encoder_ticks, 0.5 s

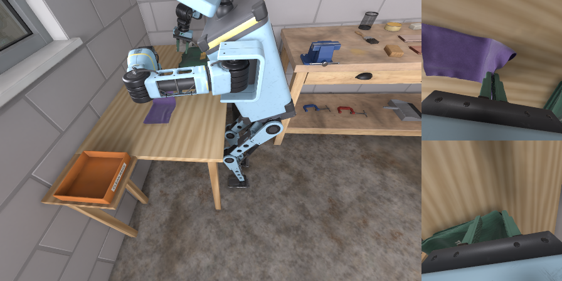R joints 147 72 -115 135 -93 80 -28, 408 -306 991, 26 0 -97, 97 0 26, 44. L joints 115 15 -94 93 -92 76 79, 493 -18 912, 5 -16 -99, 0 -99 16, 5. Torso joints 414. Base. Camera 49 820 1481, 14 -62 -77, -99 -12 -8
3721,2867,742,3583,990,2955,1729,44,3357,2218,979,3108,998,2918,2942,5,414,0,0,2048

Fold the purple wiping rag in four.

3721,2867,742,3583,990,2956,1729,44,3352,2296,998,3166,1003,2898,2922,0,414,0,0,2048
